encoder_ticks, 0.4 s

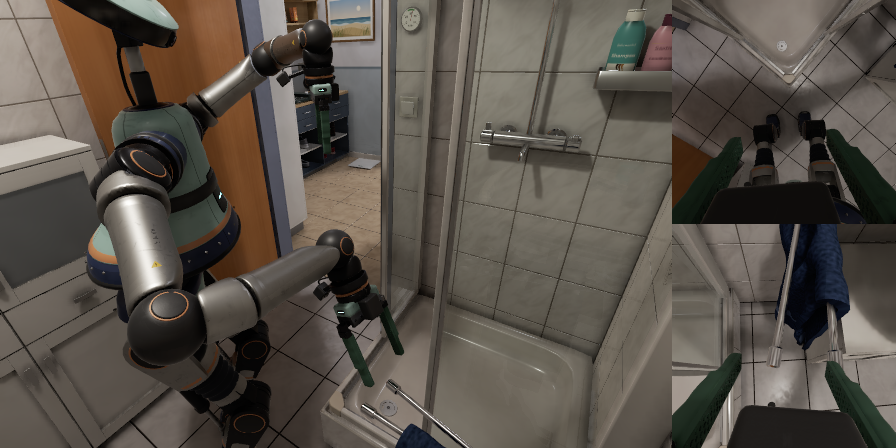R joints 41 67 -56 111 -139 88 -85, 435 -418 877, 27 -39 -88, -80 -59 2, 80. L joints 121 10 -93 80 -61 98 -109, 411 3 1171, 0 0 -100, 0 -100 0, 80. Torso joints 375. Camera 303 -842 1408, 13 87 -48, 98 -18 -6
2515,2808,1406,3315,464,3050,1082,80,3421,2161,992,2955,1358,3159,809,80,375

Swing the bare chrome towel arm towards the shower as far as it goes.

2536,2786,1376,3318,438,3050,1100,80,3421,2161,992,2954,1359,3161,808,80,375
